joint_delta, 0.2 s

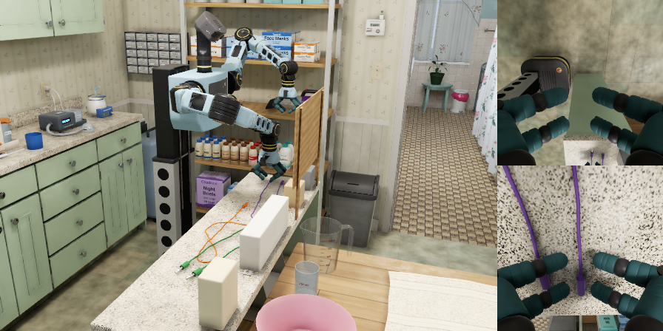R joints 95 38 -117 117 -97 66 79, 383 -111 878, 0 2 -100, -100 0 0, 22, tips 19 -19 109, 19 20 109, -19 19 109, -19 -19 109. L joints 11 131 -12 133 -57 65 27, 328 339 1055, 0 0 -100, 100 0 0, 22, tips 19 19 109, 19 -19 109, -19 -19 109, -19 19 109. Torso joints 725. Base. Camera 905 -1812 1563, -32 89 -33, 94 34 1

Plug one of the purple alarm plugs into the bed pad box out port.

R489494497496488490506500i500500500m500500500r500500500 L499500499501499498500499t500500500i500500501m500500501r500501501 T502 B500500500
